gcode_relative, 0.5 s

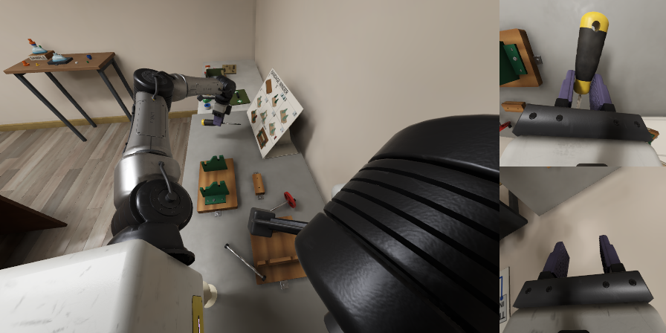R 328 101 416, 47 17 -87, 22 93 30, 52. L 188 799 125, -32 -10 -94, 36 91 -21, 27. Base. Head 77 51. Camera 178 74 633, 15 61 -77, 97 -23 0

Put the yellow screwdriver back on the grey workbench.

T2 G91 G1 X0.1 Y67.4 Z-39.3 A16.9 B-1.6 C22.8 S0.2
